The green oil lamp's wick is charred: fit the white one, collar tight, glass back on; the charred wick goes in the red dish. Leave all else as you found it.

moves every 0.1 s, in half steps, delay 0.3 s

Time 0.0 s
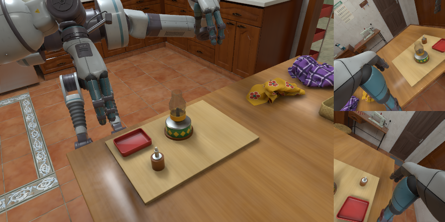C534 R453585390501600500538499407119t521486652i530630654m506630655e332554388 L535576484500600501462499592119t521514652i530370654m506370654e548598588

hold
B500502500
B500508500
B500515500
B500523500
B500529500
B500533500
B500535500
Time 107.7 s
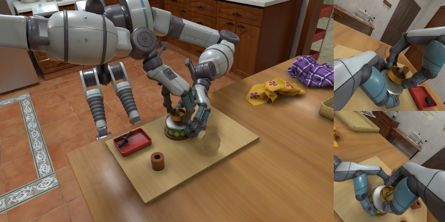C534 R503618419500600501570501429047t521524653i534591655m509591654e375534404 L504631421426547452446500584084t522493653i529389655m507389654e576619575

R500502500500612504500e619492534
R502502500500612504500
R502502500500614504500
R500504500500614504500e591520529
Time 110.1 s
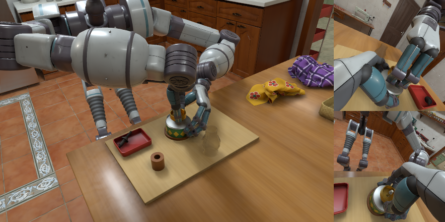C534 R503618419499600499513501599046t518524653i535590655m509591654e397548403 L504631421426547453446500584084t521493654i531389655m506389655e576618575

hold
Rt511518496i497492498
Rt505509499i499496499m499495499
R500500500500504500500t499500500i501500500m500499500
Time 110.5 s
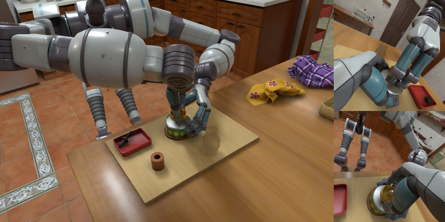C534 R503618420500600500514500599046t518524653i535590655m509591654e396548403 L504631421425547453447500584084t521493654i530389655m506389655e576618575

Rt499500500i500501500m500501500
Rt499500500i500501500
Rt501500500i499501500m500501500
Rt501499500i500501500m500501500
R500488500t501495500i500506500m500505500 Lt501483499
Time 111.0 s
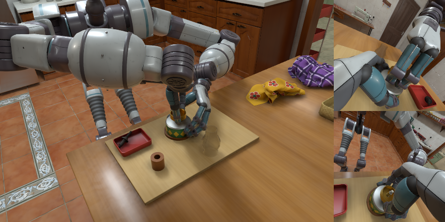C534 R503618420500600500515500599049t518522653i535591655m509592655e395548403 L504631421425547453446500584084t521493654i530389655m506389654e576618574

R500470500t503493500i500509500m500508500
R502450498500490500500i499507500m500506500
R502436496500472500500t502498500i499503500
R514440487500444500500t501503500i499497500m500497500
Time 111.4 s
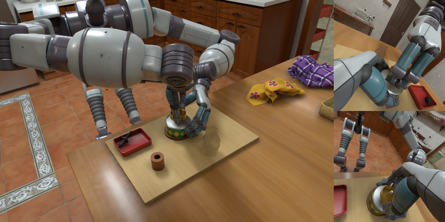C534 R503617420500600500516500599052t518521653i535593655m509594655e395547403 L504631421426547453446500584084t522493654i530389655m506389654e576618575

R528458469500416500500e613502535
R537482460500410502500e630508545
R537496460500422502500
R533500462498436502500
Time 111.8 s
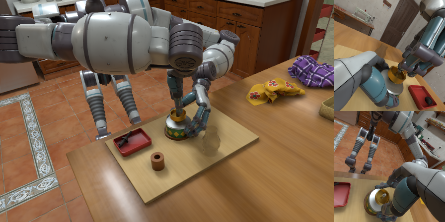C534 R503606418501600500497500600063t521516653i534599655m509599655e400544405 L504631421426547452446500584084t522493653i530389655m506389654e576618575

R531502461498442502500e593486553
R532506463498442502500e598442576
R534504464498442502500e603418599
R533500462496442502500e601432604
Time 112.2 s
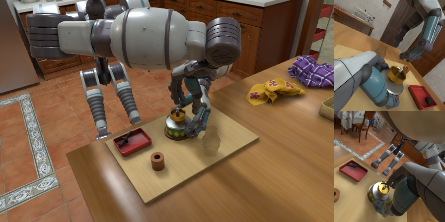C534 R510603410501600502445499584057t521519653i534597655m509597655e422547413 L504631421426547452446500584084t522493653i530389655m506389654e576619574

R533498460496442500500e595458600
R535500456496434500500e583486586
R540500448496422500500
R540502450496418502500e537522530
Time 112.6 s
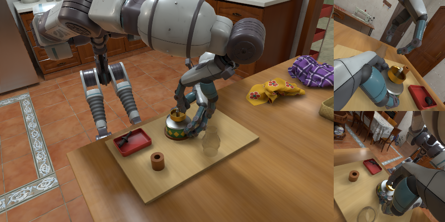C534 R518604402499600502414498552057t521519653i534597655m509597655e442536430 L504631421426547452446500584084t522493653i530389655m506389654e576619575

R530512463496430502500e510520499
R521516476496452500500e491508489
R509510489496476500500e489500491
hold
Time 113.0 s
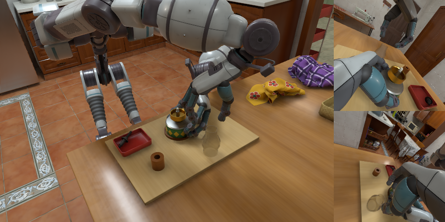C534 R525604393498600502400498503057t521519653i534597655m509597655e455537442 L504631421426547452446500584084t522493653i530389655m506389654e576619575

R502500500498498500500
hold
hold
R500518502i500499500m500498500
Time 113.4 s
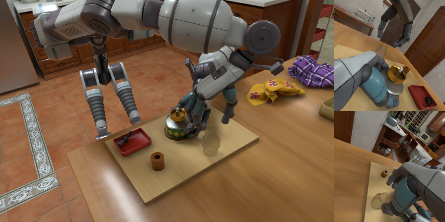C534 R527606391498600500401498488057t521519653i534597655m509597655e454538441 L504631421426547452446500584084t522493653i530389655m506389654e576618575

R499536506t500504500i500496500m500495500e490520483
R499548506i500495500m500494500e489534475
R500542504t500505500i500495500e487536474
R500526504t500504500
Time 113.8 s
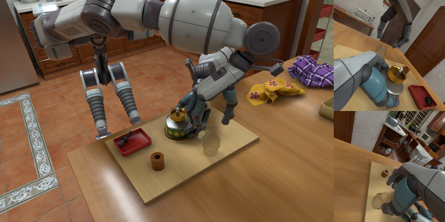C534 R527608391498600499401498487057t521519653i533596655m509596655e454539441 L504631421426547452446500584084t522493653i530389655m506389654e576619575

R500510504m500498500
Rt501500500m499500500
Rt500502500i500498500m500499500
Rt500504500i500495500m500496500
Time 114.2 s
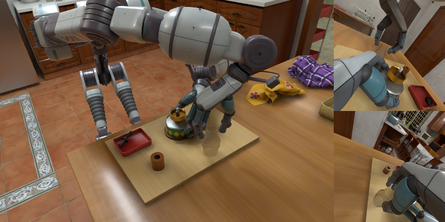C534 R527615392498600499401498487046t521524653i533591655m509590655e452545436 L504631421426547452446500584084t522493653i530389655m506389654e576619575

Rm500495500
Rt500505500i500495500m500494500
Rt500504500i500495500m500494500
Rt500504500i500495500m500494500
Rt500504500i500495500m500494500
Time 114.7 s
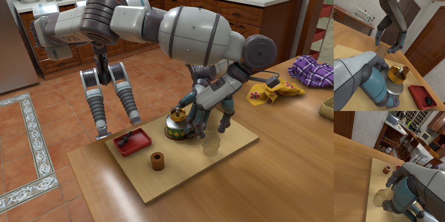C534 R527615392498600499401498487041t521527653i533588655m509588655e452545436 L504631421426547452446500584084t522493653i530389655m506389654e576619575

Rt500499500i500499500m500494500
Rt500499500m500494500
Rt500505499i500498499m500499499
Rt501511498i500495499m500499498
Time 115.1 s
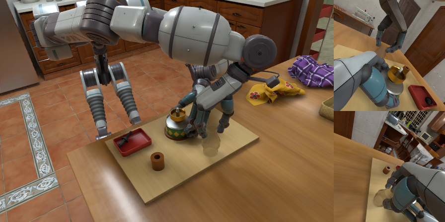C534 R527615392498600499401498487030t521531653i534582655m509580655e452545436 L504631421426547452446500584084t522493653i530389655m506389654e576619575

Rt501510498i500496499
Rm500497498 Lt499482500
Rt501508499i499495499
hold
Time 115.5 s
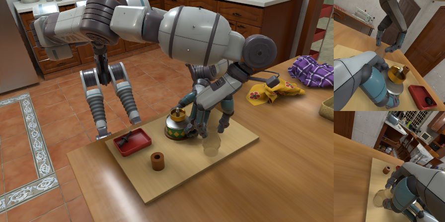C534 R527615392498600499401498487028t521531653i534581654m509578655e452545436 L504631421426547452446500584084t522493653i530389655m506389654e576619575

hold
R500484500t501509498
R500466498i499494499
R500444498500498500500
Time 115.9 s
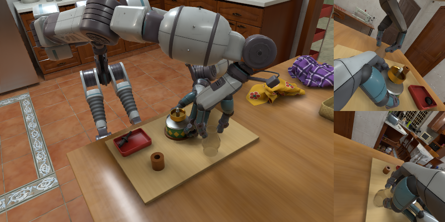C534 R527615392498600499401498487027t521532653i534582655m509578654e452545436 L504631421426547452446500584084t522493653i530389655m506389654e576619575

R500434500500492500500t501509498
R500430502500478500500t501511498i499493498m500496499
R498430502502460500500e463448488
R496432504502440500500e438452465
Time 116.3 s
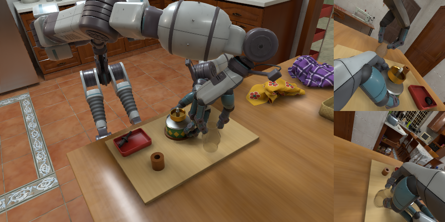C534 R527609392498600499401498487027t522533653i534582655m509578654e452542437 L504631421426547452446500584084t522493653i530389655m506389654e576619575

R491434507500426498500e415468438
R484440520500418498500e396482426
R472448531500416498500e387476431
R463466542500416498500e380474438
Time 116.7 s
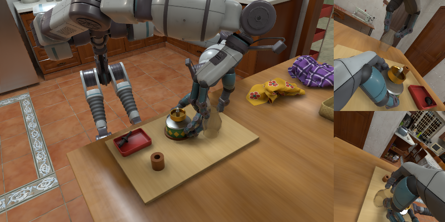C534 R526595392498600500408498462026t521532653i534581655m509577654e445532435 L504631421426547452446500584084t522493653i530389655m506389654e576619575

R458480548500416498500e382480444
R456494551502416500500e381496446
R454498551502416500500e385506450
R454502553502416500500e382508456
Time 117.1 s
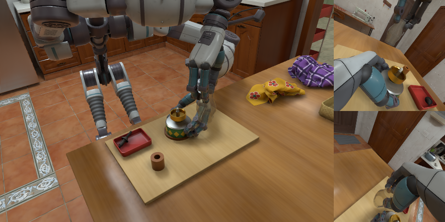C534 R522585398499600498444498417026t521532653i534581655m509577654e424527421 L504631421426547452446500584084t522493653i530389655m506389654e576618575

R454502553502416498500e384512462
R454504553504420498500e389516469
R456510549504430500500
R467524538504448500500
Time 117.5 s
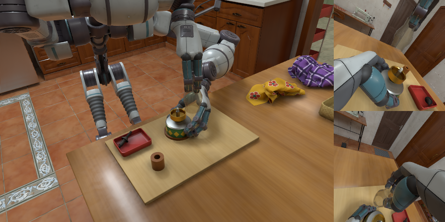C534 R514584407500600497493497400026t521532653i534581655m509577654e400527411 L504631421426547452446500584084t522493653i530389655m506389654e576618575

R481538524504468500500
R493546511504484500500
R498544504
R498528500
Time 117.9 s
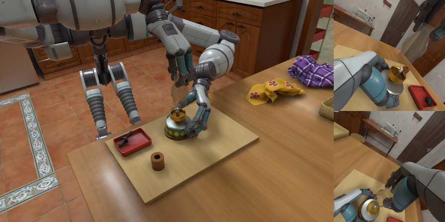C534 R504585418501600497548497412026t521533653i534581655m509577654e381530406 L504631421426547452446500584084t522493653i530389655m506389654e576619575

hold
R500500500
hold
hold
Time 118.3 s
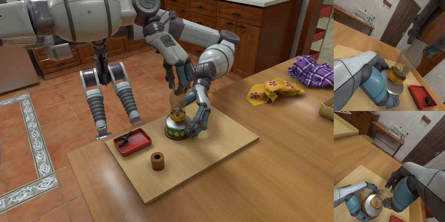C534 R503593419501600498554498416026t521533653i534581655m509577654e378535404 L504631421426547452446500584084t522493653i530389655m506389654e576619575

R500502500
R500504500
R500508500
R500510500
R500510500
